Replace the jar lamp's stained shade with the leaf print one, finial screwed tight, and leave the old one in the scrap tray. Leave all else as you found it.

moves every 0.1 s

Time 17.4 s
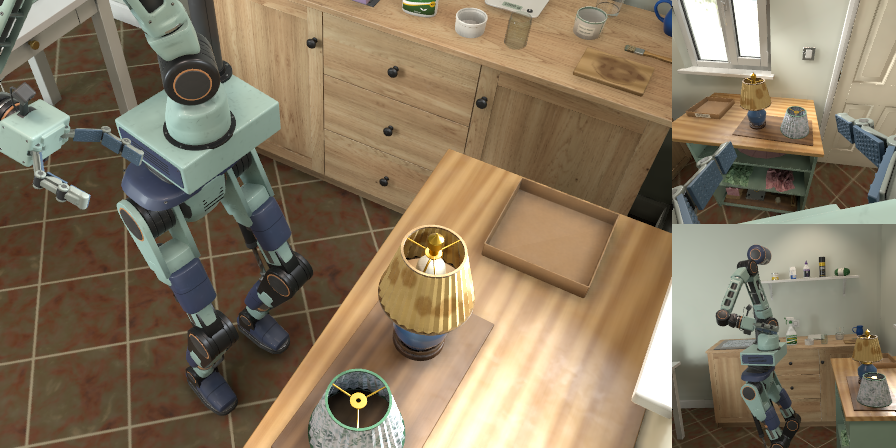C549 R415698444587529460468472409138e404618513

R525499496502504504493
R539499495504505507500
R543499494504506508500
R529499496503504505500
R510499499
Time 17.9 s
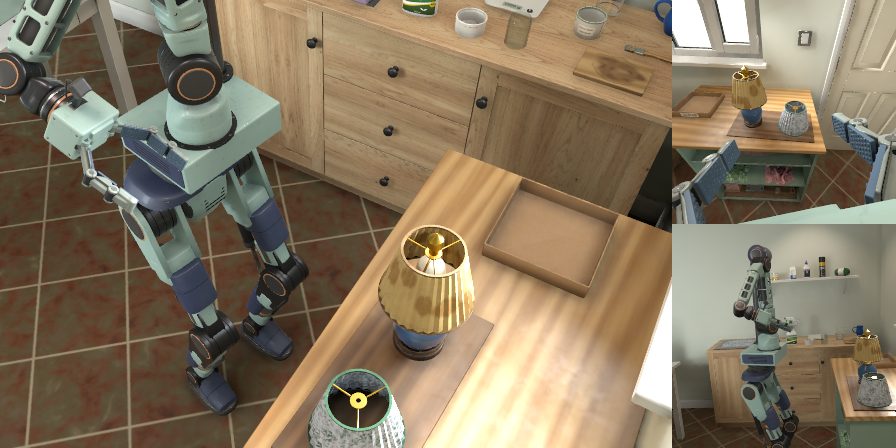C549 R433698442580541456464474411131e426614519

R498500499500500500500
R505500499500501501495
R527499496502504504500e541500508
R546498494504506508491e569504517
R553499493506508510500
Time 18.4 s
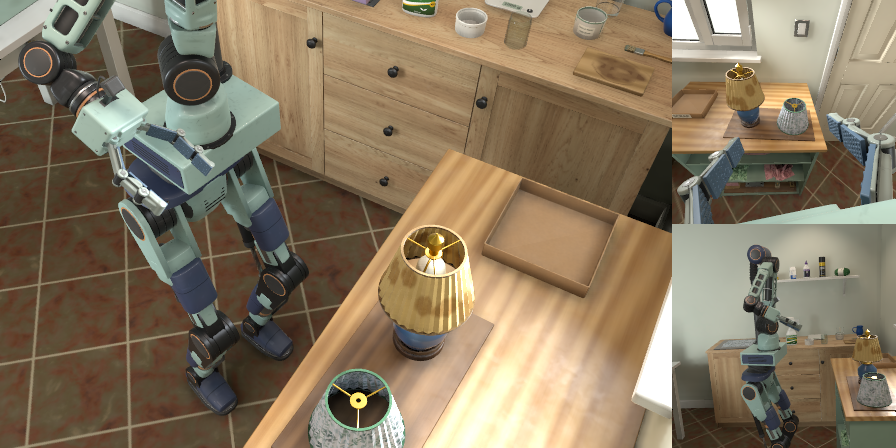C549 R446697440573549453460475412121e443614523

R553498493507508509494
R551498493507508509500e570528535
R552498493507508509494e563534536
R553498493507509509500e554537535
R552498493507509508493e544537531
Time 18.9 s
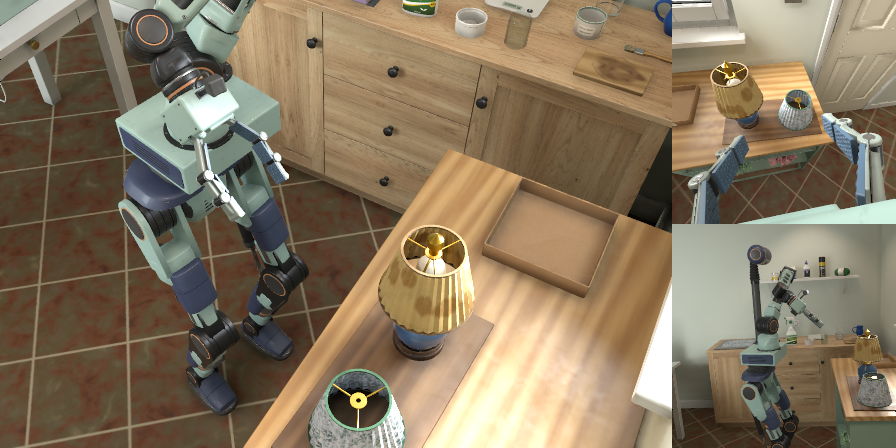C549 R474697436554568451450479416108e480630542

R552499493508509508500e536535523
R552499493509509508493e531532515
R551499493510510509500e527529507
R549499494510510508493e524525498
R548499494510510507500e522521489
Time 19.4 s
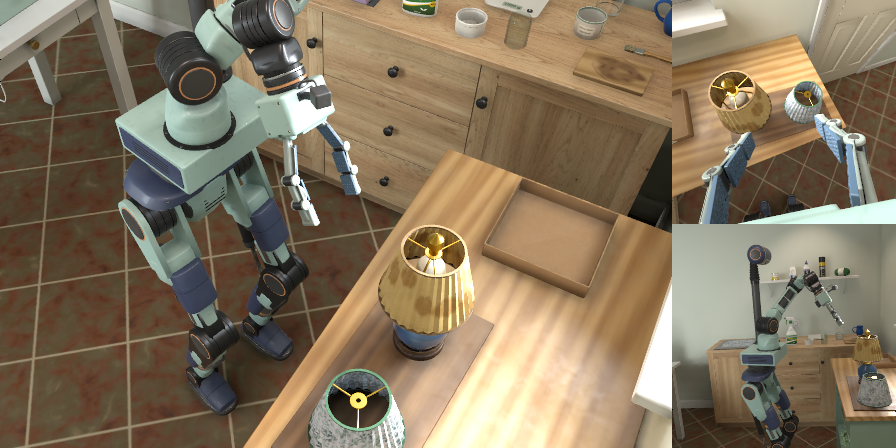C549 R499697433534583456439484422092e497648548

R546500494511510507492e519517482
R544501494512510507500e517514475
R541501495512510506492e514511469
R539501495512510505500e511508465
R537501495513510505493e508506461
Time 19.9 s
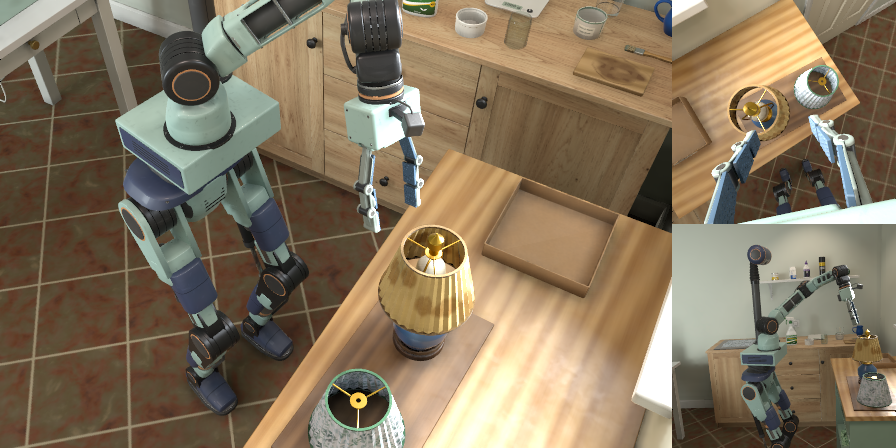C549 R525697430512596474426491434076e507656533

R535501496513510504500e506505457
R533501496513510504493
R529501497513509503500
R525501497512508502497
R519500497509507501500
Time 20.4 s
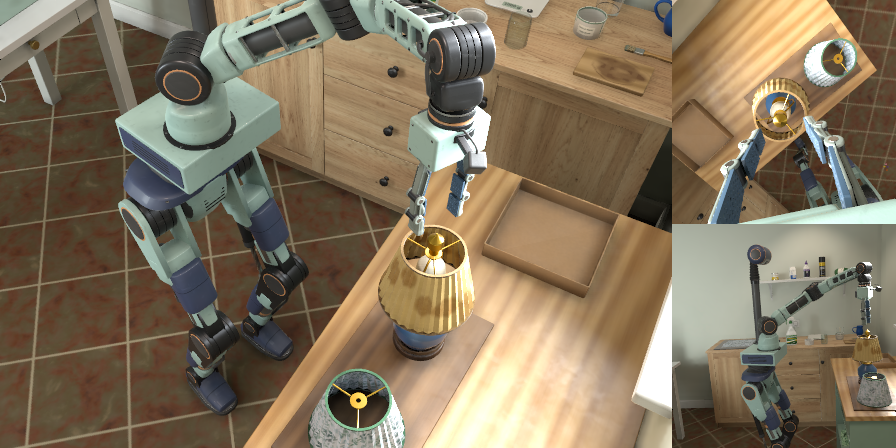C549 R541698428500600496415498447063e508659508

R513500499506505500500
hold
hold
R500499500
hold
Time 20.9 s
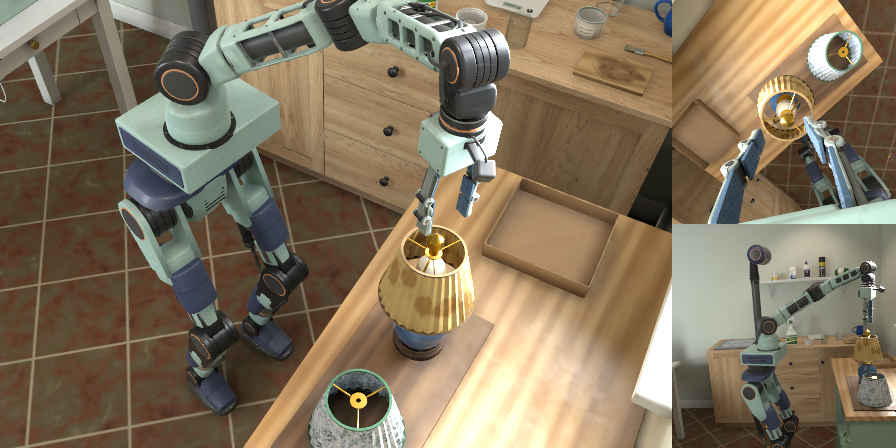C549 R543698428500600500414500449063e507660501

R500501499500501500500
R498506500500504500500
R495512500500508500496e508512505
R495514500500510500500e518536499
R498510501500508500500e516536497
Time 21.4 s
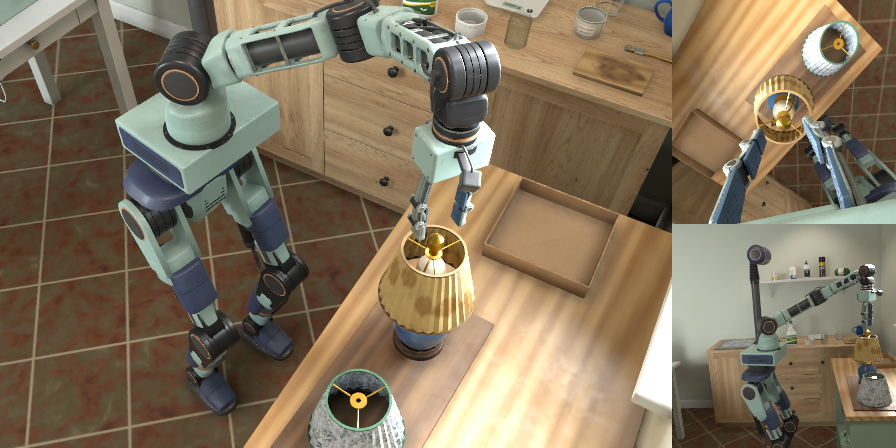C549 R541703428500600500408500460059e510667502

R500506501e508519498
R499501501500501500500
hold
hold
R500507500500500500497e501499502
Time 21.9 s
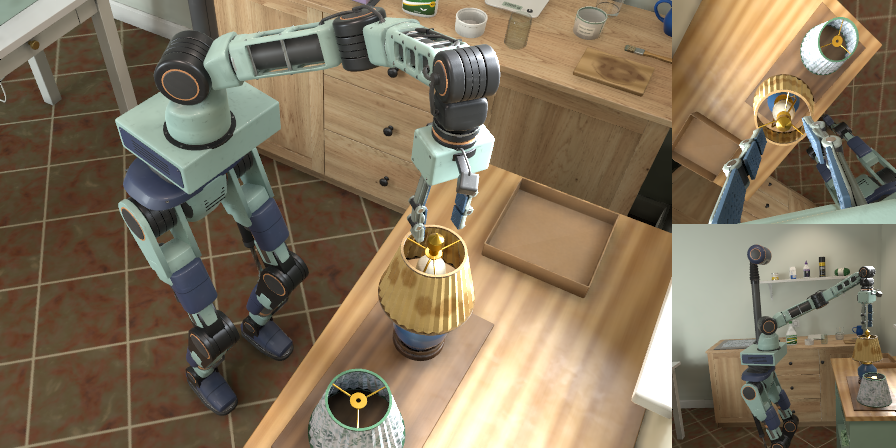C549 R541704428500600500408500462059e513672502

R500514500500499500490e501498506
R501519499e501497509
R501520499e502498507
R500517500e502498506
R500513500500500500500e501499504
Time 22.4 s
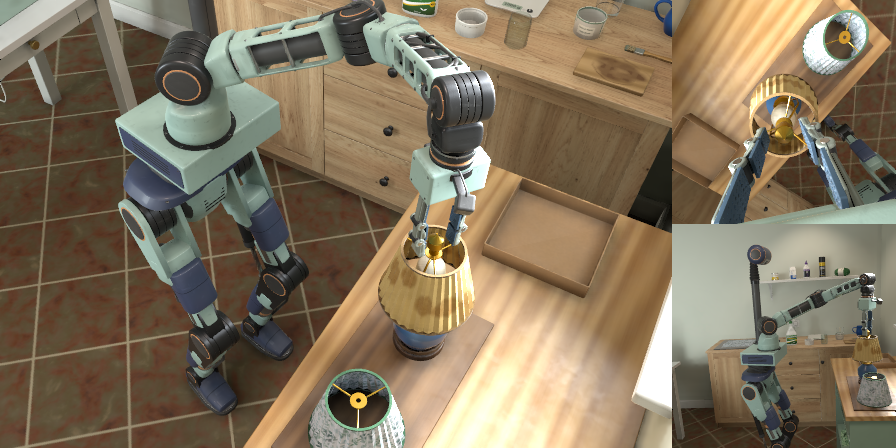C549 R541714428500600500408500461049e513671506

R500506500
R500502500
hold
hold
R500500500500500500460
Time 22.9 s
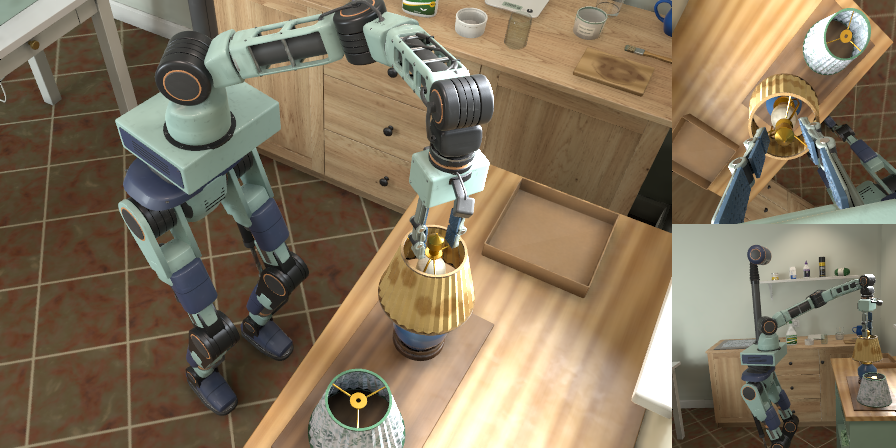C549 R541715428500600500408500461049e513671507

R500500500500500500460
R500500500500500500460
R500500500500500500461
hold
hold
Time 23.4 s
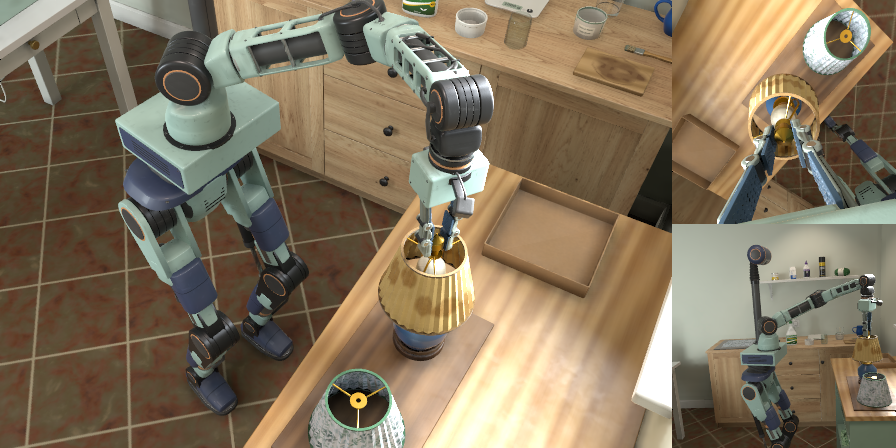C549 R541715428500600500408500461025e513671507

hold
R500501500
R500502500500496500500e498493501
R500502500500478500500e492478502
R501501500500458501500
R501501500500449501500
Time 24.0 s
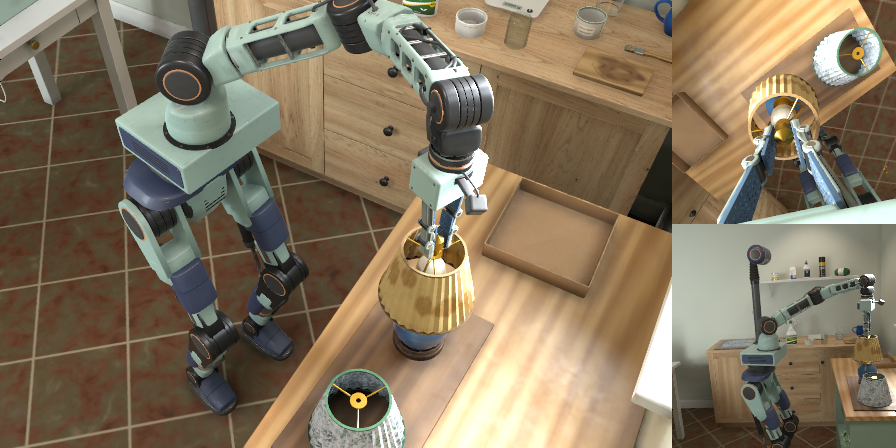C549 R541715428500600500425500434025e511665508

R501501500500448501500
R500501500500448500500
R500501500500448500500
R501501500500447501500
R501501500500448501500
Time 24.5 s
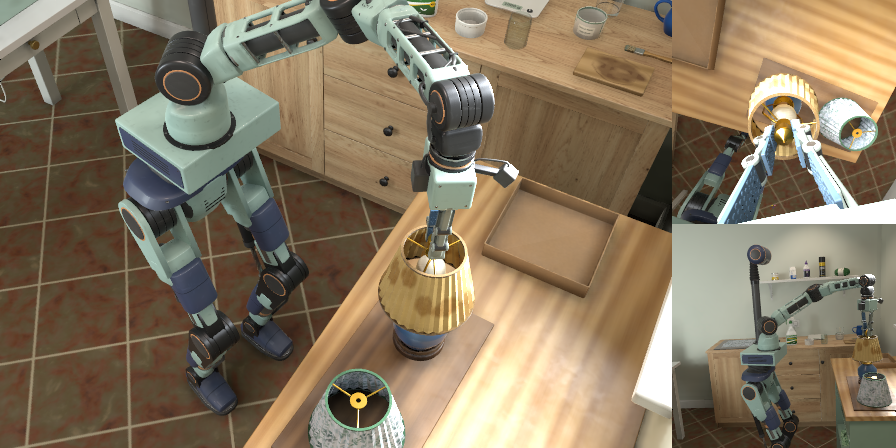C549 R541715428500600500515500401025e508660508

R501501500500448500500
R501500500500448500500
R501500499500449500500
R500500499500448500500
R500500500500447501500
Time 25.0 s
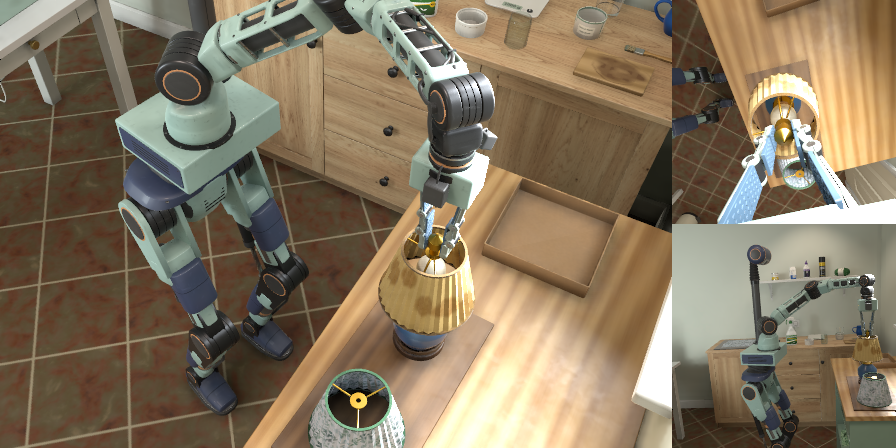C549 R541715428500600499590500457025e505655508

R501500500500448501500
R501500499500448501500
R500500499500447501500
R500500500500448501500
R500500500500448501500
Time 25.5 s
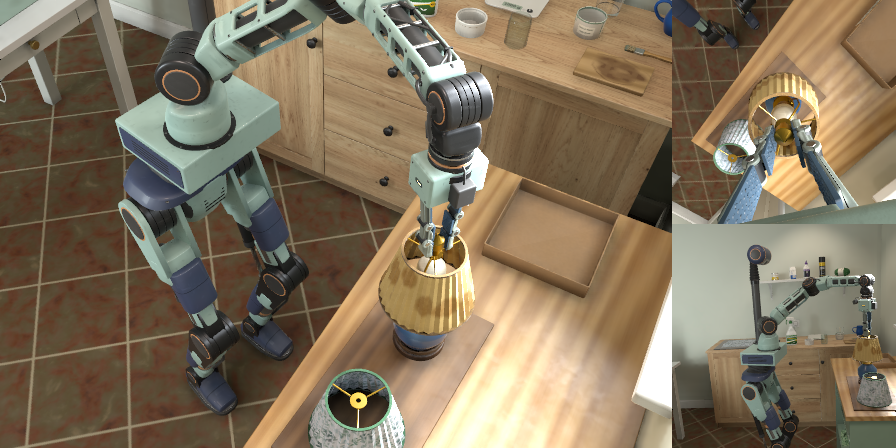C549 R541715428501600500586500552025e501650506

R500500499500448501500
R500500499500448501500
R500499499499448501500
R501499499499448501500
R501499499499449500500e497497499
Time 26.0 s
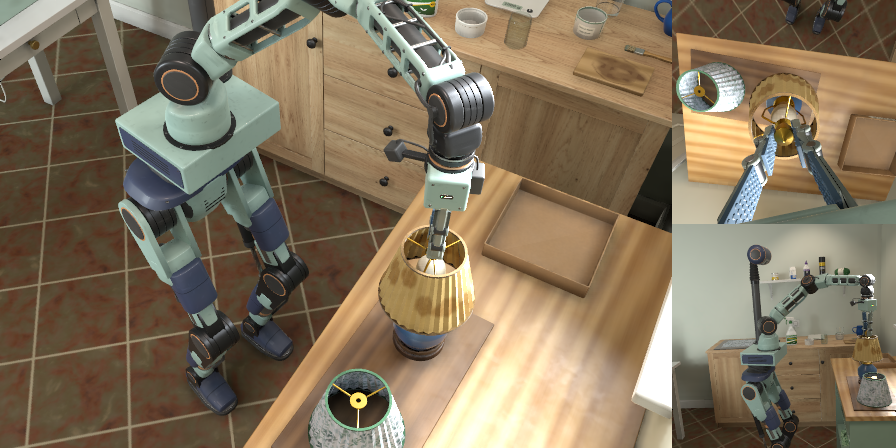C549 R541715428500600501504499600025e497646504

R501499499499448500500
R500499500499447500500e499498502
R500499500499448500500e502501503
R501499500499448500500
R501499500499448500500e501500501
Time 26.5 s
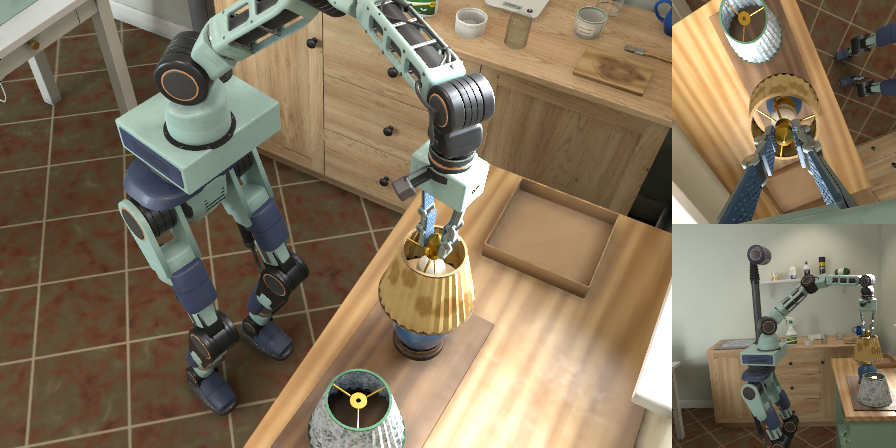C549 R541715428500600501419499559025e497646503

R500499499499447500500
R500499500499448500500
R500499500500451500500
R500499499500456500500e489491493
R500499499500468500500e481486486
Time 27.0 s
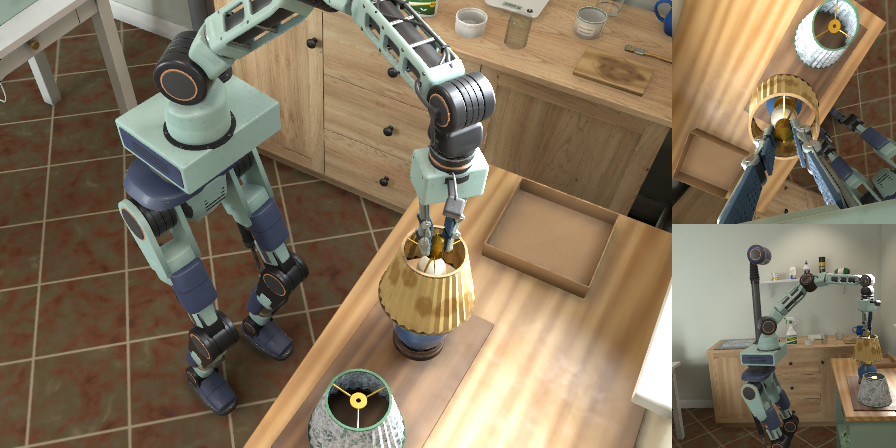C549 R541715428500600500405500469025e494643502

R500499499500481500500e477485483
R500499499500492500500
R501498500500498500517
hold
R500499500
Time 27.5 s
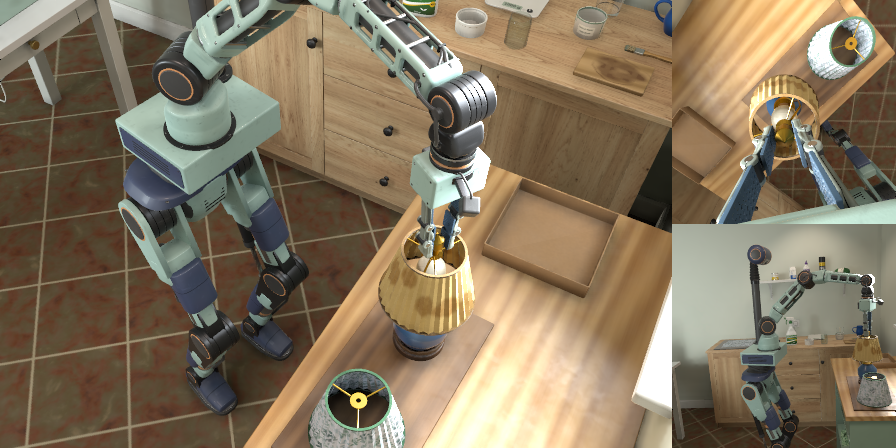C549 R541715428500600500412500453031e488639497

hold
R500501500
hold
R500500501500503500500
R499501501500522500500e510506508
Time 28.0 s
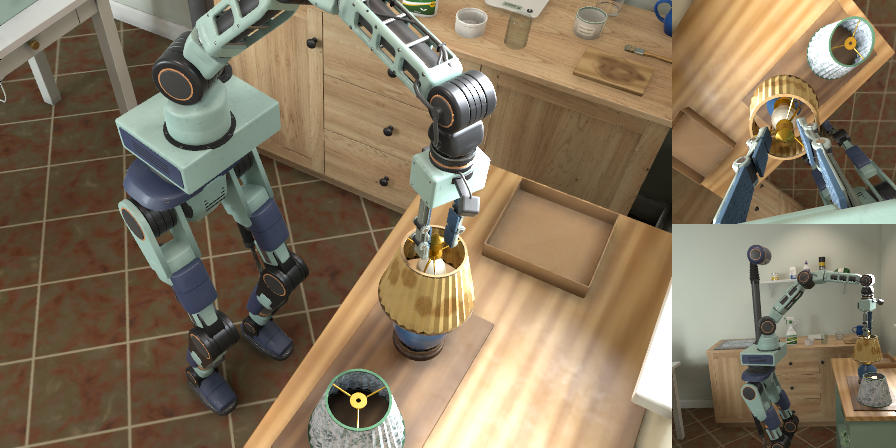C549 R541715428500600500411500455042e488639497

R499501500500543500500e523516516
R501500500500551500500e526520517
R502500501500552499500
R500500500500554499500
R499500500500553500500
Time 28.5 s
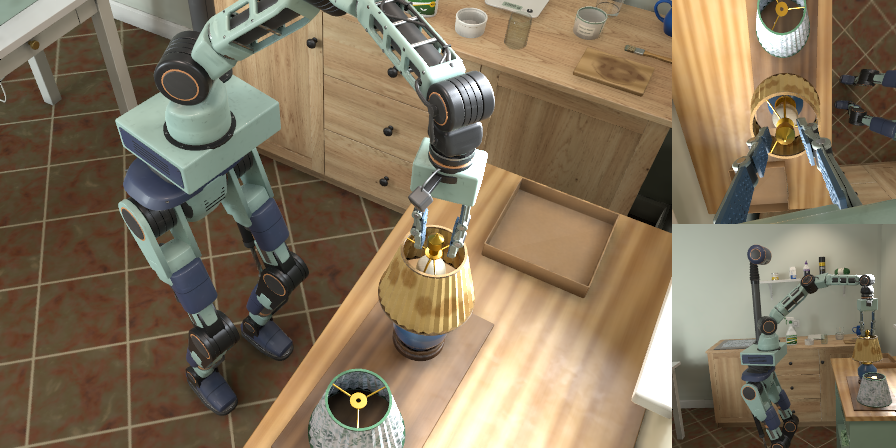C549 R541715428501600500410501544042e498647504

R500500500500553500500
R500501500501554500500
R499500500501554500500
R500501500500554500500
R500500500500553500500
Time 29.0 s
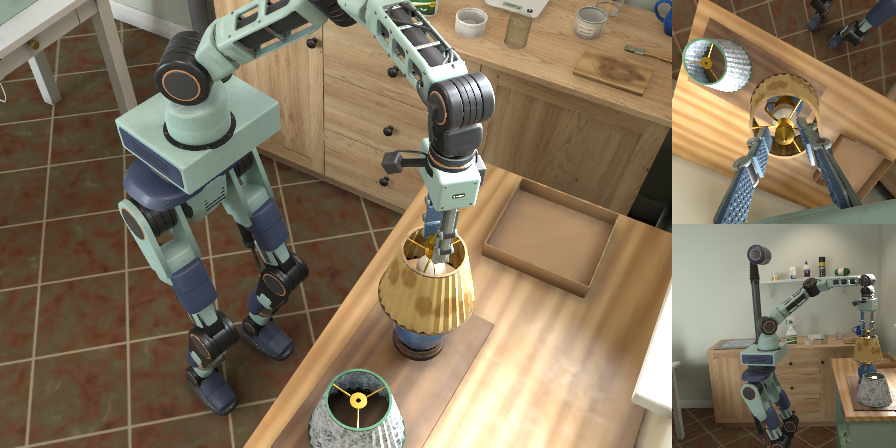C549 R541715428500600500490500599042e503652506

R500500500500553499500
R500500500500554499500
R500500500500553500500
R500500500500553500500
R500501500500553500500
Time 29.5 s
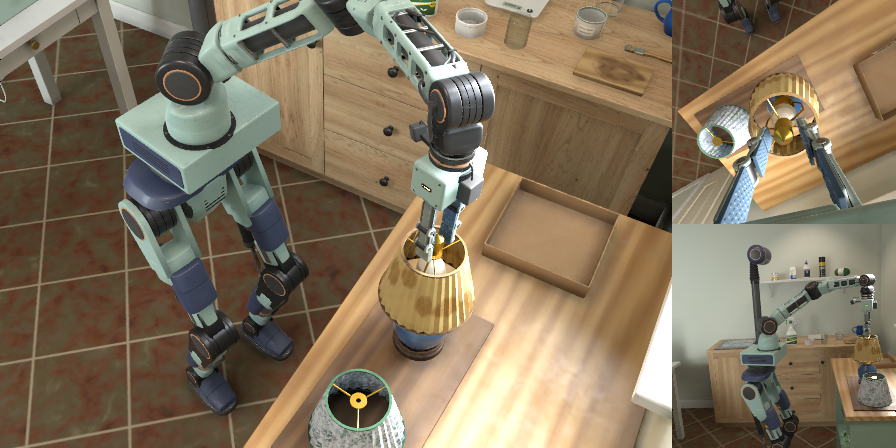C549 R541715428500600499579500561042e506657508

R500501500500553500500
R500500500500553499500
R500500500500553499500
R499500501500554500500
R500500500500554500500
